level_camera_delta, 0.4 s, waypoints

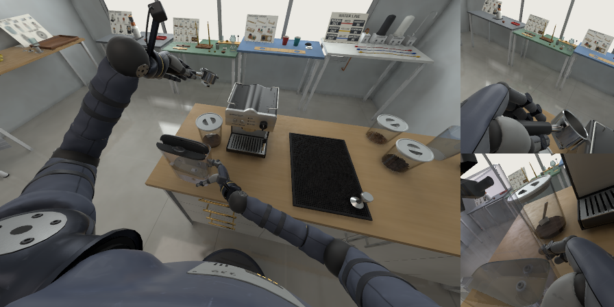R -111 572 344, -86 43 28, 31 0 95, 96, tips 15 -15 122, 21 109 123, 4 110 124, -13 110 120, -28 107 100. L -130 238 518, 62 65 43, 54 3 -84, 9, tips 14 -37 126, 23 -66 125, 4 -57 122, -12 -75 122, -27 -77 109. Base. Head 14 52. Camera 648, 0 79 62, 100 0 0

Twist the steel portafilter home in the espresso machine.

R500500500500500500497t500506502i500489502m500490501r500492502l500495504 L500499499500500500491t504473489i499515496m500508496r500500500l500500500 B500500500
